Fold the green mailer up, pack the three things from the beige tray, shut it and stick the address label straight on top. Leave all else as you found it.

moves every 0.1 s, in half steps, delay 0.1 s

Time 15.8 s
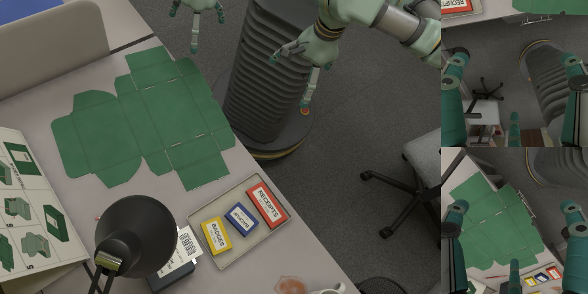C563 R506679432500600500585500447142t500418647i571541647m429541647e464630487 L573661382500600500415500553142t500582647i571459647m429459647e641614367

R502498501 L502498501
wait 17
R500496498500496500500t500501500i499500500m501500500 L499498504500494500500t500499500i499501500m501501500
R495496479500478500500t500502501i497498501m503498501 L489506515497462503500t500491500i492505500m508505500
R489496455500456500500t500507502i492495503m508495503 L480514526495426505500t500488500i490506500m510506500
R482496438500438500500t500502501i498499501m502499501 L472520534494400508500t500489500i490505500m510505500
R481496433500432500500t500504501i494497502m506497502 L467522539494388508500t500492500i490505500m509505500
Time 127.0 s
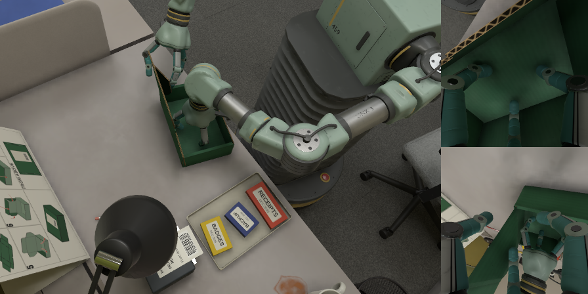C563 R488696401486584447598505482077t500454647i540523646m458522647e513655499 L512723373500600500536500407076t500546647i540477646m460477646e566657329

R505500534513492470500 L504490499i502495502
R497500536511494472500m501500500 L504452499t500499500i501497502m499497501
R492498541511494472500 L504408499t500499500
R506492548512498476500m501501500 L507372494500504502500t500499500i499502500m501502500
R535490555518508481500m501501500 L513366486502510501500t500501500i499503499m501503500
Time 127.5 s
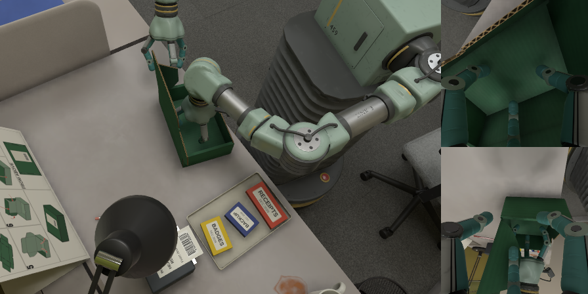C563 R488697409507589454598485487076t500454647i540523646m460521647e513651500 L512715373500600500535500406079t500545647i541473648m459474647e566653328

R562492558523518486500m500502500 L518390475505522503500i499503499
R577494559526524489500m500501500 L523428459507532502500
R576494547527528491500 L528462447507542504500
R571496527525530492500e502478508 L528478441508546506500
R564500500523532492500 L530484441510548506500
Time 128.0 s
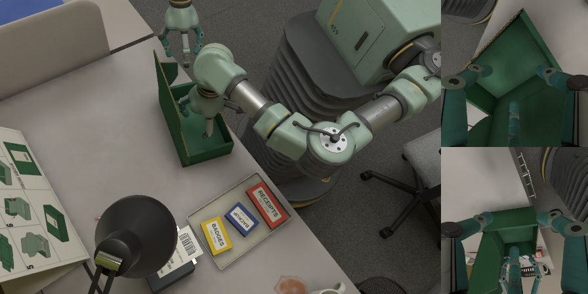C563 R500696421510594468593480470076t500454647i540523646m460523647e515647506 L516698366498600504516504401077t500546646i540477647m459476647e571640321

R560502474521532495500 L528484441510548506500
R557506457519532495500 L530486439508546508500
R553506449518534497500 L529488437509546510500
R551504448518534497500 L531490428507546511500
R550504446518534499500 L532496415505546513500
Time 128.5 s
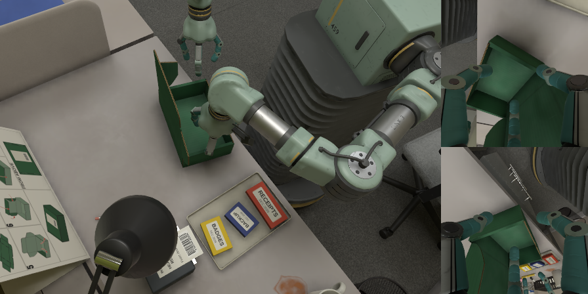C563 R512697415508598480582482446076t500454647i540523646m460523647e512645499 L521695354495599512482511402077t500546646i540477647m459476647e582638309

R541504442516534500500 L531500403504546516500
R527506437516536500500 L533504395504546517500
R512506433515536500500 L529506389504546517500
R501506430515536502500 L527508388505544519500
R494504427513536503500 L498508395509538518500
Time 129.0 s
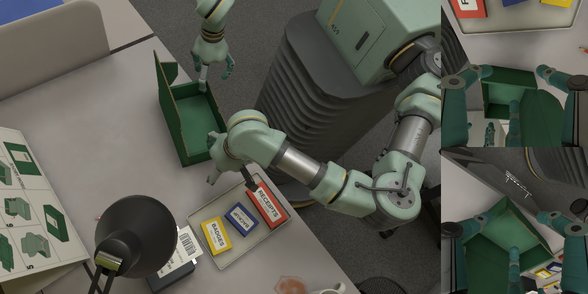C563 R518699403504599491566490425076t500454647i540523646m460523647e509644480 L527696333489598518450510414077t500546646i540477647m459476647e598639297

R492504428513536503500 L455506412520528515500
R487504431511534503500 L419502434527518510500
R478506439509530502500 L406500454529510507500
R470506446507526502500 L409500467526504504500
R467512453502522501500 L428498477521502503500
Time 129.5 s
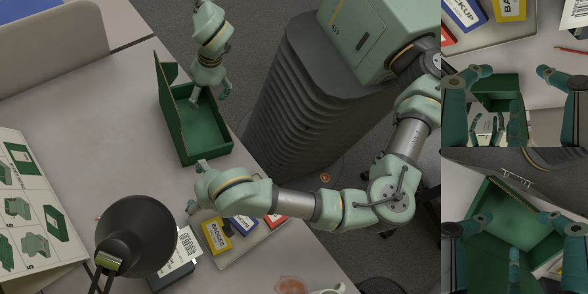C563 R515701388501600499546499411076t500454647i540523646m460523647e510642461 L516697317485592536435518426077t500546646i540477647m459476647e597643297

R469524458500520502500 L458496488513500503500
R474530472500514502500
R484522486500508502500 L498496500
hold
R498502500
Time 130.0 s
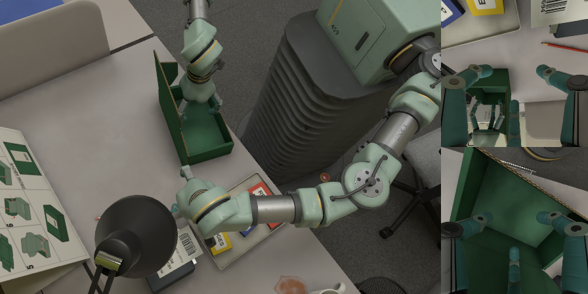C563 R509705381500600501536501407076t500454647i540523646m460523647e512645451 L508697315484589543435523428077t500546646i540477647m459476647e587644304

L501498504
hold
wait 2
R501496504 L503496505
R501496506 L504496507
hold
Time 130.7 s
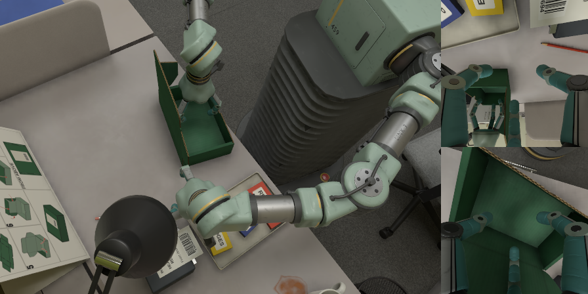C563 R509706381500600501536501407076t500454647i540523646m460523647e512645451 L508697315484589543435523428077t500546646i540477647m459476647e587644304

hold
hold
R499540502 L498498515500498500500
R497580505 L495496528
R497600505500498500500 L493496539500498500500
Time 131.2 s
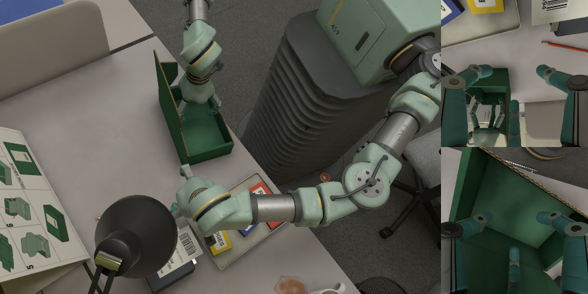C563 R509708381500600501536501407076t500454647i540523646m460523647e512646451 L508697316484589543435523427077t500546646i540477647m459476647e587644304

R497590505 L495496538
R501568504498498500500 L499496527
R503550503 L501496518
R502534501 L506498517
R501532504 L512498524
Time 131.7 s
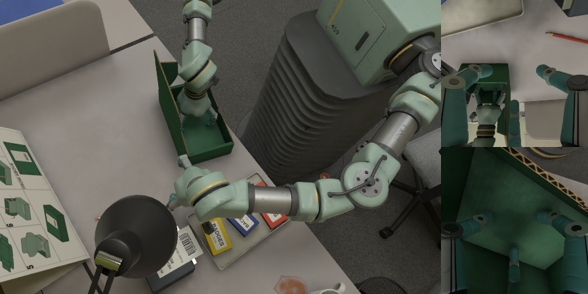C563 R508723381500600499536500407076t500454647i540523646m461522646e513657452 L507697321483589542436523427077t500546646i540477647m459476647e587644304

R501534504 L527500526
Rm499502500 L544502526
Ri499501502m499502501 L555504531
L558504541m501500499
L546504552500500502500
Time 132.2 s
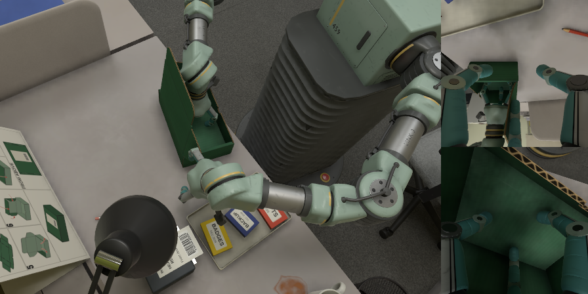C563 R508724381500600500536500407076t500454646i541522645m461522646e514657451 L514697327483589542436522427076t500546646i540477647m459479647e593646300

Ri498502503m499503502 L534502561499500504500m502497500
Rt500501501 L515500566496498509500
Rm499504502 L498498566492496517500m502495500
Rm498504502 L479496563490496525500m501494500
L467496558488494532500m499493500
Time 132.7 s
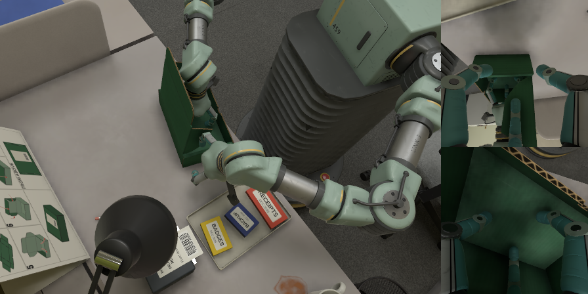C563 R508723381500600499536499407076t500453647i541522646m461521646e514657451 L519698338476589539436516425074t500546646i540477647m462480646e600648296

Ri498503502m498505501 L456494546487492536500
L449494536485490539500
Rt500501501 L450496523487490538500m496498500
Ri498503502m498505501 L452498514488492534500m495499501
Ri497504502m497506501 L455498503492494525500
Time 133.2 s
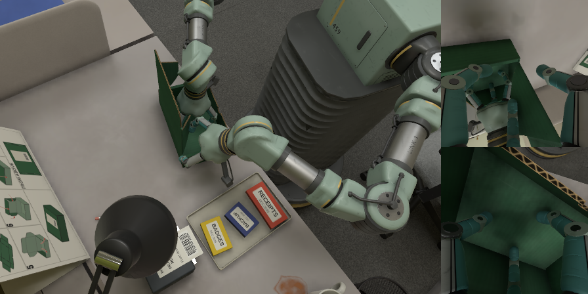C563 R508723381500600499536499407076t500454647i540522646m461522646e514657451 L509697346452583529440493420075t500546646i540477647m463474646e599652296

L460498498m495500501
L472498495m495501500
hold
L494498500m495503500
Lm496504500
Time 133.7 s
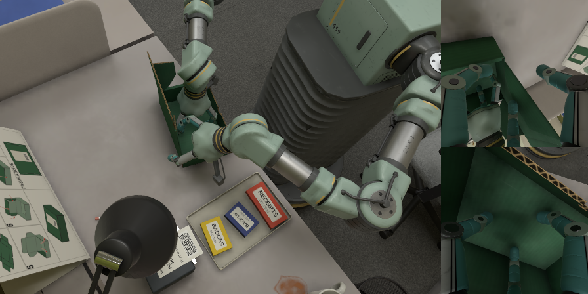C563 R508723381500600500536500407075t500455647i540523647m461523646e514657451 L503696346445579525442486420077t500546646i540477647m460473647e597654298

hold
Rm497506501 Lm498504500
hold
Rt500499500 L512500499502502493500m499504500
Rm496506502 L541500498507504480500
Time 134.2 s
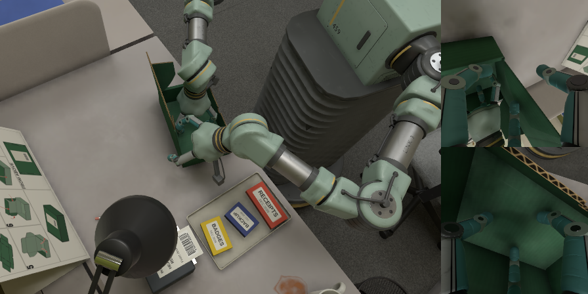C563 R508723381500600500536500407075t500455647i540523647m461523646e514657451 L503696346445579525442486420078t500546646i540477647m458476647e597654298

L555500490511506470500m500503500
L550500485512508466500m501502500
L536500478511508468500m502502500
Rm496507501 L525498477511508470500m502501500
R501530504i496504501 L522500472511508470500
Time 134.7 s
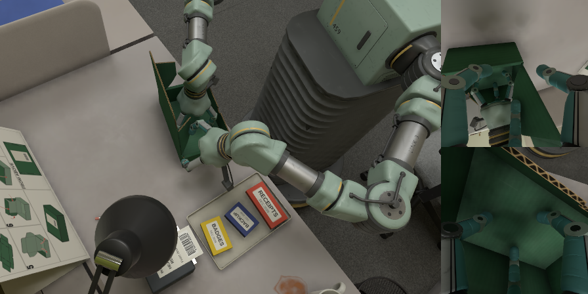C563 R508723381500600499536499407076t500454646i540523647m461522647e514657451 L513696343462586533437503422076t500546646i540477647m459479647e599651296

R501524504m495507501 L518500464511506470500m501500500
R499520502 L521496460505500472500t500504500i503498499m497497500
R492520500m495507501 L529490460497490474500m497496500
R483520496 L538488461487480474500
R473520492m494507501 L542484462481474476500
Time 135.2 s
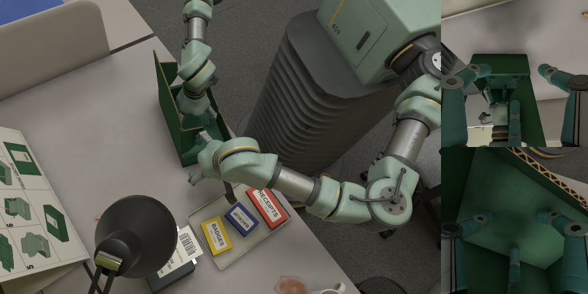C563 R508723381501600499536499407076t500454647i541524647m462523646e513657451 L518696336480591537440519422082t500549646i542475646m458476647e598647297

R468520489t500499500i495502501 L544486464480472476500i501500500
R469520491m494503501 L544486464480472476500
R472520495i495500501 L542486464478472477500
R479520497502500501500 L542486464478472479500
R488510501t500498501i498499501m492502501 L534488471481476482500
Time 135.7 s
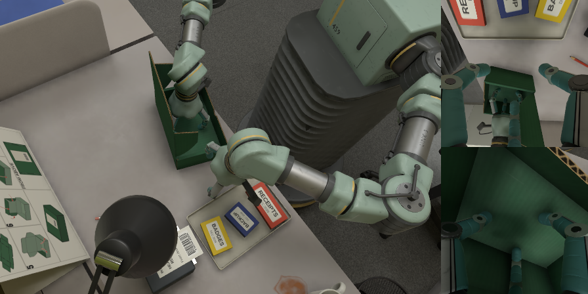C563 R502723379501600499537499407079t500453646i540527647m461528647e514657448 L528694327490597521460515410083t500550646i543475646m457475647e600639295

R497490505t500497501m492501501 L522492482
R504458507t500495500i501499501m491501500
R503416505i502499501m491500500
R508380508500496502500t500499499i504499499m499498499
R515370517498490500500t500501500m503497500
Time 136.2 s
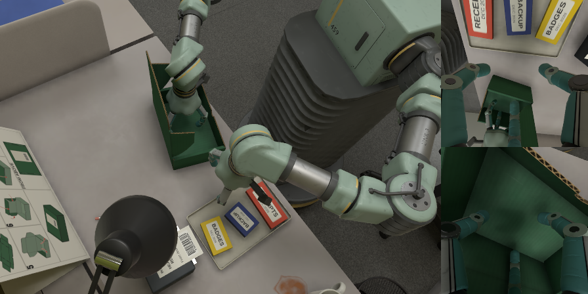C563 R501716379500600500537500407088t500449647i540526648m451528647e514653448 L531693324495599514468511406083t500550646i543475646m457475647e602635295

R523390533496482501500m505497500
R532422552494470501500m504498500
R540452566493462504500i501500500
R545468573493456504500
R544474575491454504500
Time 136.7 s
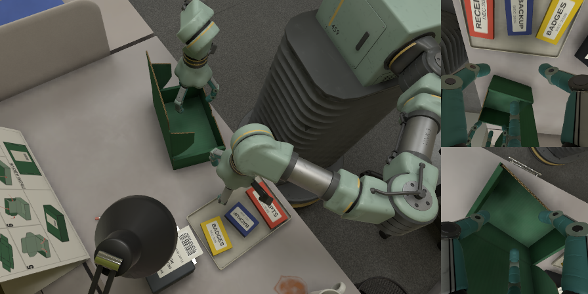C563 R507698387499600496553498415084t500450647i543525647m456525647e511640458 L531693324495599514468511406083t500550646i543475646m457475647e602635295

R536476577491454504500
R518474578489454507500
R496474580487456507500
R480474582487456507500
R470474584486458510500
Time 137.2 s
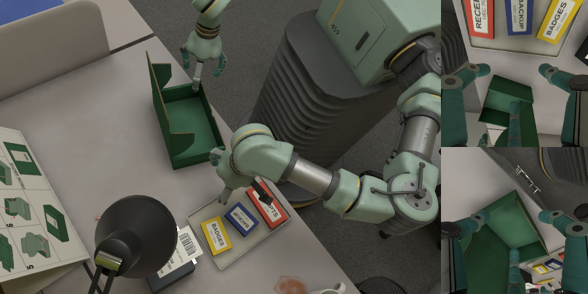C563 R511693403496599488578495437084t500450647i543525647m456525647e509638478 L531693324495599514468511406083t500550646i543475646m457475647e602635295

R466472583486458512500
R464472584486458512500
R464472584487458514500
R464472584487458514500
R470478570489466513500
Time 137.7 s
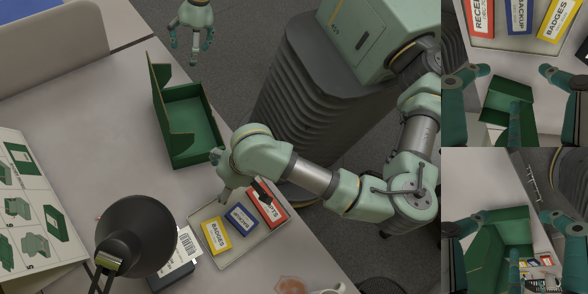C563 R503687420494597476593497465084t500450647i543525647m456525647e513636501 L531693324495599514468511406083t500550646i543475646m457475647e602635295

R484486541492478508500
R494492518
hold
hold
R502498500
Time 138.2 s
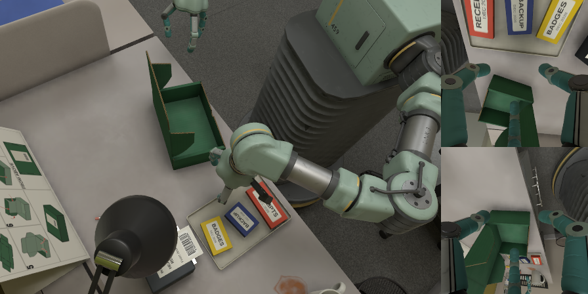C563 R500685426493595471597500477084t500450647i543525647m456525647e517637512 L531693324495599513468511406083t500550646i543475646m457475647e602635295

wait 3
L502498500
R502498500
hold
R502498500
hold
hold
Lt500502501i502499501m498499501
Lt500510502i508495502m491495502
Lt500517502i518490502m482490502
Lt500525500i523487500m478487500
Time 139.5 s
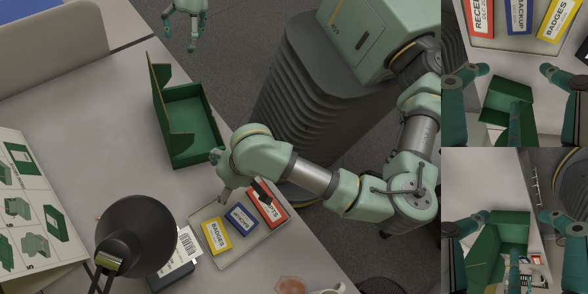C563 R500685426493595471597500477084t500450647i543525647m456525647e517637512 L531693324495599513468511406090t500553648i546474647m454474648e602635295

Lt500520499i520489498m481489498
hold
Lt500507498
hold
Lt500502499
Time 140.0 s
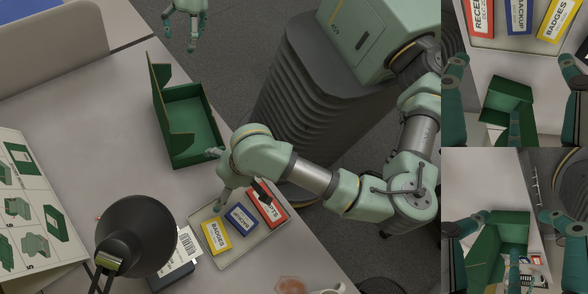C563 R500685426493595471597500477084t500450647i543525647m456525647e517637512 L531693324495599513468511406142t500580647i571460647m430460647e602635295

Rt500498500i502501500m499501500
Rt500491502i508505502m492505502
Rt500480502i518510502m482510502
Rt500476501i523513500m479512500
Rt500479498i520511498m481511498
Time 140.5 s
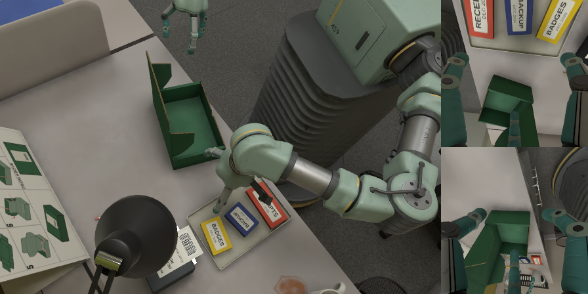C563 R500685426493595471597500477104t500440649i551530649m448530649e517637512 L531693324495599513468511406142t500582646i571459647m430460647e602635295

hold
Rt500494498
hold
hold
hold
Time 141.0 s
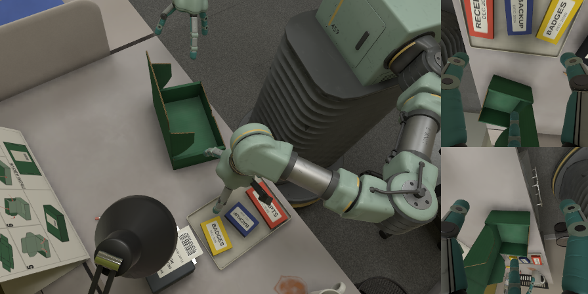C563 R500685426493595471597500477142t500418647i571541647m429541647e517637512 L531693324495599513468511406142t500582646i571459647m430460647e602635295

L526506497496514501500t500491500i492504500m507504500
L550516495492526502500t500487500i489506500m510506500
L572524492490536501500t500488500i490505500m509505500
L578526490490540501500t500492500i491505499m509505499
L578528490490542501500t500494500i490505500m509505499
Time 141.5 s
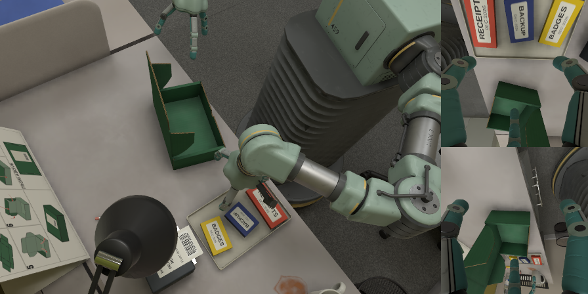C563 R500685426493595471597500477142t500418646i571541647m429541647e517637512 L537695323496599511458508410124t500570647i561465647m439465647e606636292

L579528492492542500500t500495500i490506500m509505500
L579528492492542500500t500495500i496503500m504502500
L579528492491542498500t500493500i496503500m504503500
L578528490491542498500i499500500m500500499
L574530491491540498500t500500501i493504500m506504500
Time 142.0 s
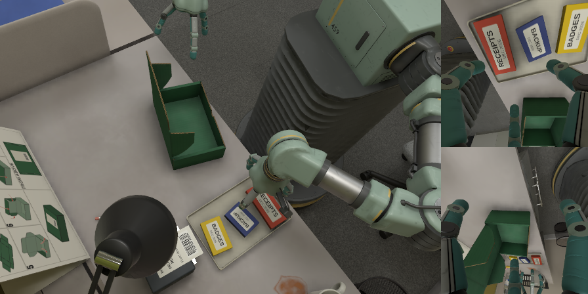C563 R500685426493595471597500477142t500418646i571541647m429541647e517637512 L554701321498600505433502426102t500561647i550471647m449471647e618637288

L564546494493534498500t500501500i498501500m502501500
L548560496495526497500t500497500
L531550498t500494500i495503500m507504500
Lt500497500i501499500m500499500
Lm499499500
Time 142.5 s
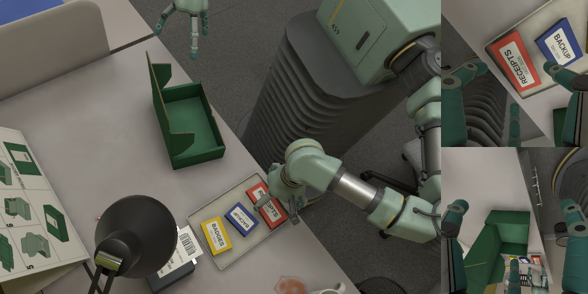C563 R500685426493595471597500477142t500418646i571541647m429541647e517637512 L566711320500600501417501444093t500556647i546473647m453473647e626641286

R502498501
L502498501
hold
L500510502
L500528500500502500500
L500542500t500498500i497502500m503502500
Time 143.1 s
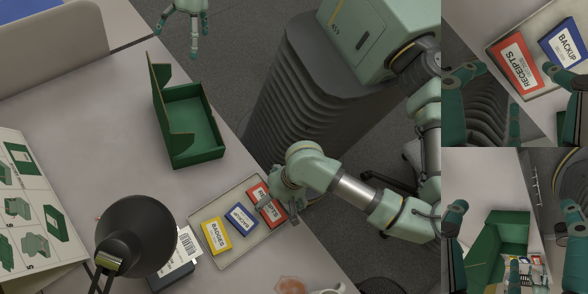C563 R500685426493595471597500477142t500418646i571541647m429541647e517637512 L566713320500600500417501444094t500556647i547472647m453472647e627641286

L500544500t500494500i492505500m508505500
L500532500t500498500i497502500m503502500
L500516502i502499500m498499500
Li504498500m496498500
hold
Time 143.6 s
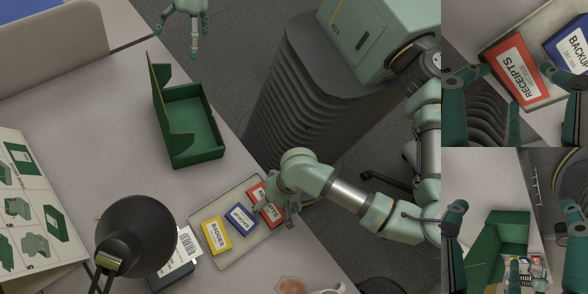C563 R500685426493595471597500477142t500418646i571541647m429541647e517637512 L566721319501600501417501445086t500552647i544475647m456475647e626645286

Lt500498500i497502500m504502500
Lt500494499i491505499m509505499
Lt500499500i499501500m501501500
Lt500494499i494504499m506504499
L502498500t500499500i501499500m499499500
hold
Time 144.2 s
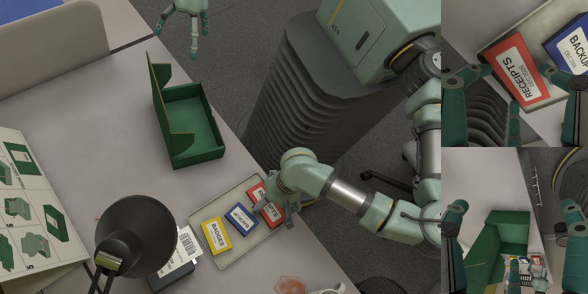C563 R500685426493595471597500477142t500418646i571541647m429541647e517637512 L566721320501600500417501445080t500549647i541476646m459477646e626645286

L502502500m498499501
L500506502
L500508502t500498500i497502500m503502500
L500512502t500492499i490506499m510506499
Lt500487498i483510497m516510497
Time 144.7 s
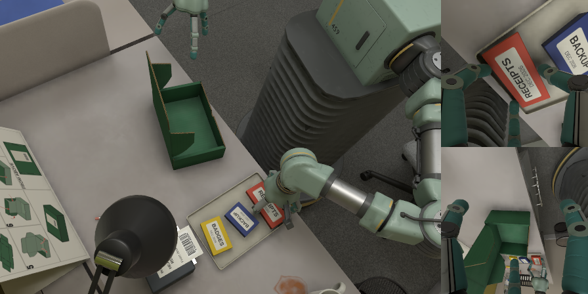C563 R500685426493595471597500477142t500418646i571541647m429541647e517637512 L566721319501600501417501445080t500548647i542476646m459476646e626645286

L502512500t500486498i482511497m518511497
Lt500484497i484511496m517511496
L504504499498500500500i487511497m514511497
L504494499
L504474499
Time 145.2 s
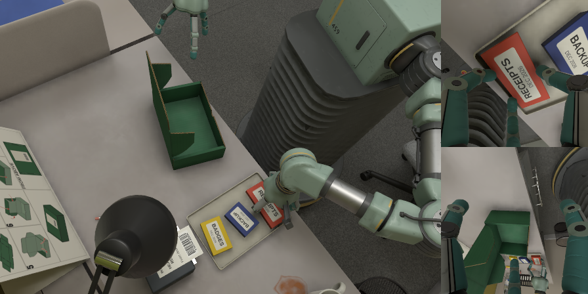C563 R500685426493595471597500477142t500418646i571541647m429541647e517637512 L566721320500600501417500445064t500545646i531478645m470478645e625646286

L502454500t500486498i493509498m507509498
L502458500t500494500i499505500m501505500
L502470501i502504500m498504500
Lt500496500i505502501m495502501
Lt500498499i507500501m493500501
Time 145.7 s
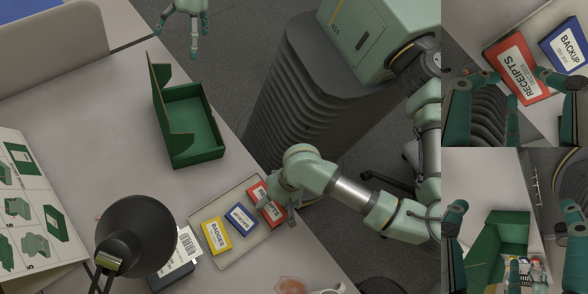C563 R500685426493595471597500477142t500418646i571541647m429541647e517637512 L566716319500600500417500445052t500541646i524482645m476482644e626643286

Lt500499499i507499501m493499501
Lt500500501i506498502m494497502
Lt500500501i504498501
hold
Lm499500500
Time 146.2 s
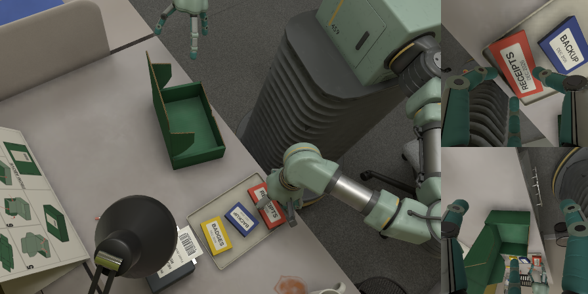C563 R500685426493595471597500477142t500418646i571541647m429541647e517637512 L566715319500600500417500445061t500539647i533481647m467480647e626643286

hold
Lt500504500i504498500m496498500
L502498500498504500500t500512500i511494500m489494500
L502498500498506499500t500514500i512493500m488493500
L500498498495508497500
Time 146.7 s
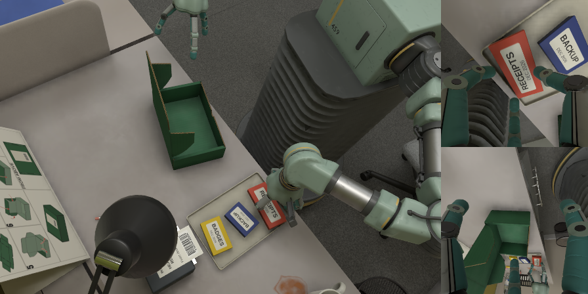C563 R500685426493595471597500477142t500418646i571541647m429541647e517637512 L566715319500600500416500445071t500544647i538478647m462478647e626643286

L500500498495510495500
L500500498495510495500
L501500498495510495500
L501498498493510498500
L501498498493510498500
